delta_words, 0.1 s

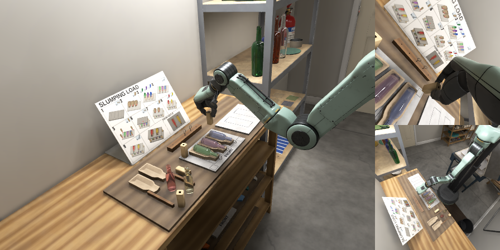R 44 565 1062, 21 94 28, -81 0 58, 7, tips 20 38 149, 21 75 150, 8 53 76, -14 51 68. Base. Camera 697, -5 50 86, 100 10 0

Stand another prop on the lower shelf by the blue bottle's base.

R right 5 down 22 away 14 tipaway 1 cw 1 close 7t501512496i502487496m500500500r500500501 B500500500
